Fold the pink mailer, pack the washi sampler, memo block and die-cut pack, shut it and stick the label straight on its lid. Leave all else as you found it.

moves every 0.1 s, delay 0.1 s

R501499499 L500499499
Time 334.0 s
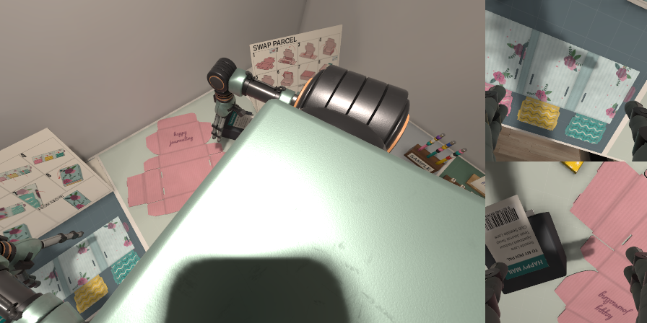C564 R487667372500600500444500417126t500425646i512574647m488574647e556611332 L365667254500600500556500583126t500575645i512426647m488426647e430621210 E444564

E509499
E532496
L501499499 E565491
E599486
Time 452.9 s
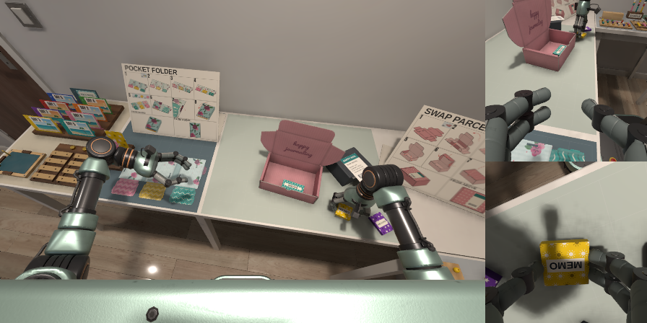C556 R594680316500600500412500547047t500467645i512531646m488531646e598624237 L453647337588547499498500400034t500526645i512475647m488475647e406623258 E500556

R496449503
R491451508500499500500
R479469521500497500500
R467489533500496500500
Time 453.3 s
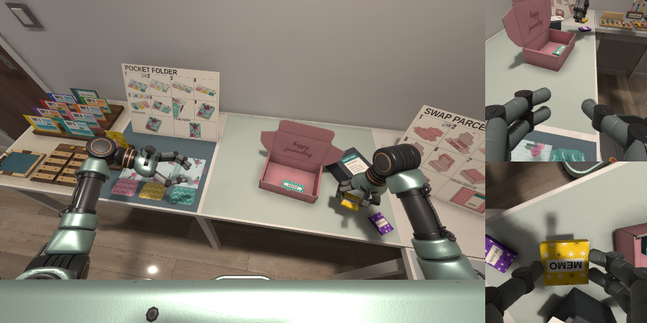C556 R591660320500600500411500546047t500467645i512531646m488531646e604620241 L453647337588547499498500400034t500526645i512475647m488475647e406623258 E500556

R459501538501495500500
R457504539502495500500
R459506538501495500500
R460506537499495499500
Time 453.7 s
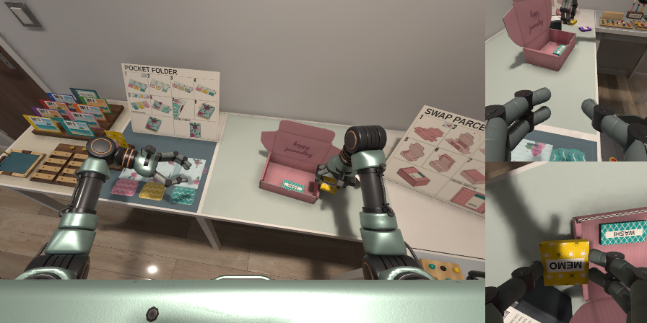C556 R575661335500600501408499540047t500467645i512531646m488531646e580628257 L453647337588547499498500400034t500526645i512475647m488475647e406623258 E500556

R461507537499495499500
R462512535500496500500
R471525527501497500500
R483536515
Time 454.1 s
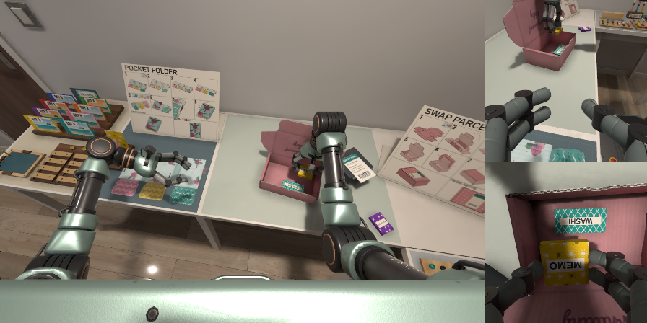C556 R559665351500600499406500534047t500467645i512531646m488531646e560625272 L453647337588547499498500400034t500526645i512475647m488475647e406623258 E500556

R492540505
R498535500
R501526499
R501516499t500509498i500493499m500493499
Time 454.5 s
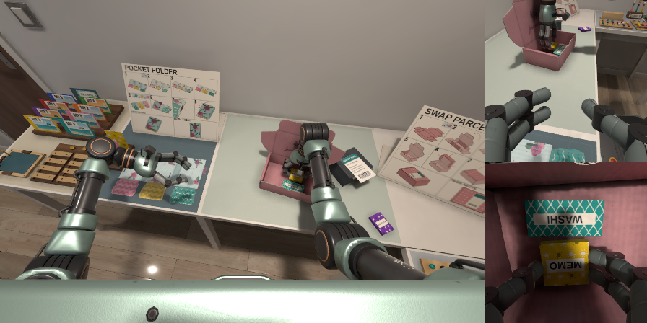C556 R555681354501600500406501533047t500467645i512531646m488531646e556624274 L453647337588547499498500400034t500526645i512475647m488475647e406623258 E500556

R501507499t500503500i500498500m500498500
R501503499t500499500i500501500m500501500
R501500499t500498500i500502500m500502500
Rt500497500i500503500m500503500
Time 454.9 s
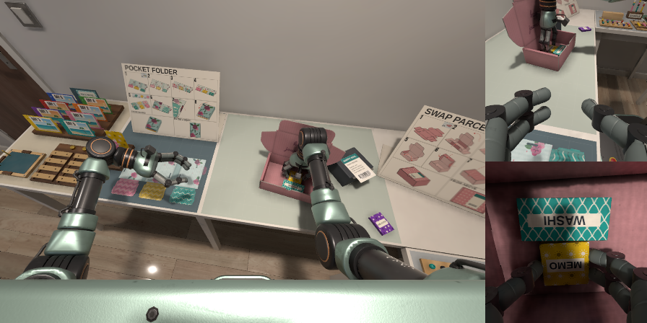C556 R556684354500600500406500533050t500466646i512532647m488532647e556624274 L453647337588547499498500400034t500526645i512475647m488475647e406623258 E500556

Rt500496500i500504500m500504500
Rt500495500i500505500m500505500
hold
Ri500503500m500503500
hold
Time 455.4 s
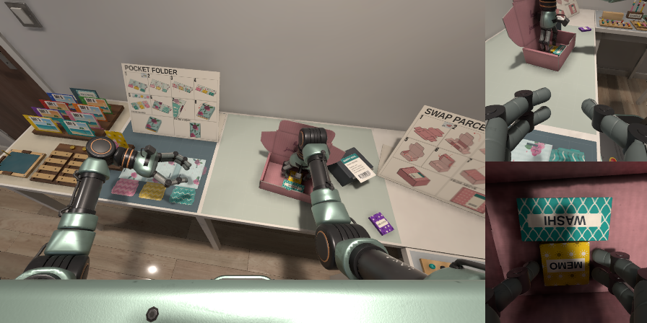C556 R556684354500600500406500533060t500460645i512538647m488538647e556624274 L453647337588547499498500400034t500526645i512475647m488475647e406623258 E500556

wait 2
R501496499500499501500
R501490499499499501500
R501478499
R500467499
